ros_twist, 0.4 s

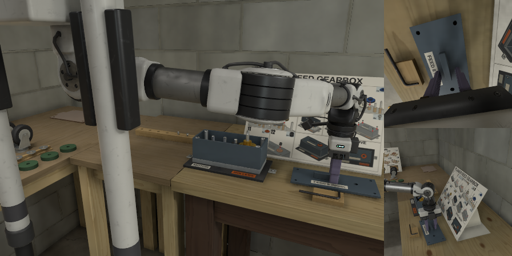R 586 -501 24, 0 0 -100, 100 4 0, 34. Base. Camera -237 -459 399, 86 41 -31, 42 -91 -1

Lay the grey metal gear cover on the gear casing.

twist: {linear: {x: 0.001, y: -0.001, z: 0.001}, angular: {x: 0.00, y: 0.00, z: 0.00}}
gripper: {position: 0.000}
cmd_vel: {linear: {x: 0.000, y: 0.000}, angular: {z: 0.000}}
